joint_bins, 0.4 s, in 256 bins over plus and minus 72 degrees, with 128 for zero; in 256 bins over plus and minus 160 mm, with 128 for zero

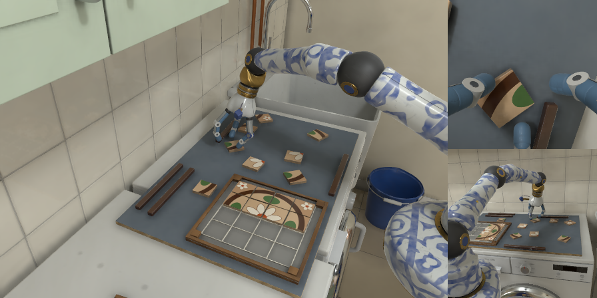R joints 2 63 -34 51 49 69 -20, 712 -117 49, 21 22 -95, 95 -28 15, 57, tips 0 -37 147, 32 18 146, -32 18 146. Torso joints 518. Base. Camera 307 768 651, 36 -75 -55, -90 -44 2

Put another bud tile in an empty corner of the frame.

128 129 129 129 129 126 126 103 128 128 128 128 128 128 128 128 128 128 128 128 128
